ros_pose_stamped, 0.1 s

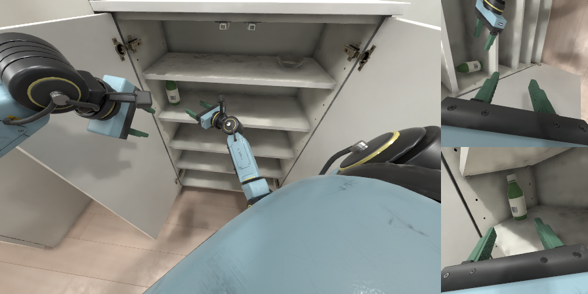R 594 -310 794, 98 18 0, 18 -98 -1, 72. L 452 -87 905, 39 -46 -79, -45 66 -60, 56. Camera 84 -49 1145, 54 -42 -73, -62 -79 0
right_pose: {position: {x: 0.5943, y: -0.3098, z: 0.7943}, orientation: {x: -0.703, y: -0.062, z: -0.705, w: 0.068}}
right_gripper: {position: 0.0718}
left_pose: {position: {x: 0.4524, y: -0.0873, z: 0.9052}, orientation: {x: -0.290, y: 0.902, z: -0.296, w: 0.123}}
left_gripper: {position: 0.0558}

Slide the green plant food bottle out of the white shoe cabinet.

right_pose: {position: {x: 0.6385, y: -0.3064, z: 0.7940}, orientation: {x: -0.705, y: -0.064, z: -0.703, w: 0.066}}
right_gripper: {position: 0.0688}
left_pose: {position: {x: 0.4526, y: -0.0871, z: 0.9047}, orientation: {x: -0.255, y: 0.912, z: -0.291, w: 0.134}}
